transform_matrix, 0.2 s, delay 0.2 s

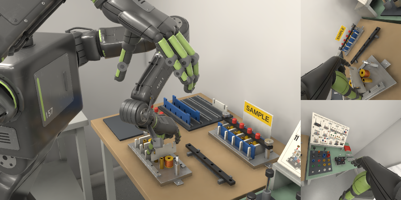R 424 -221 1334, 0 0 -100, 100 0 0, 96, tips 15 -12 123, 21 106 124, 4 106 125, -13 107 122, -28 104 102. L 337 187 933, -19 32 -93, -73 -68 -8, 61, tips 14 6 125, 15 -96 126, 6 -45 64, -10 -42 58, -22 -41 52. Base. Camera 563 -725 1542, -25 87 -43, 96 27 -3
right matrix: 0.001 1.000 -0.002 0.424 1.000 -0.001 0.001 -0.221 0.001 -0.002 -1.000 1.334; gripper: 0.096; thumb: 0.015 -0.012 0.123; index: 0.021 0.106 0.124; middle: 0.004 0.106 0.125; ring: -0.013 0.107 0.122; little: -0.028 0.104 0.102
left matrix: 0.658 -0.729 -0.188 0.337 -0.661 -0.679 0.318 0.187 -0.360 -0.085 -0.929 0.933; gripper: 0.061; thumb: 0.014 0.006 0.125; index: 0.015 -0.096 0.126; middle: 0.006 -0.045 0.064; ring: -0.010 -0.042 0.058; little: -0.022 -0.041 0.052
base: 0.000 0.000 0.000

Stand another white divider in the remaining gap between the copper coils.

right matrix: 0.001 1.000 -0.001 0.424 1.000 -0.001 0.001 -0.221 0.001 -0.001 -1.000 1.334
left matrix: 0.657 -0.730 -0.188 0.337 -0.662 -0.679 0.317 0.187 -0.359 -0.084 -0.929 0.915; gripper: 0.046; thumb: 0.015 0.001 0.126; index: 0.015 -0.090 0.127; ring: -0.010 -0.041 0.058; little: -0.021 -0.040 0.052
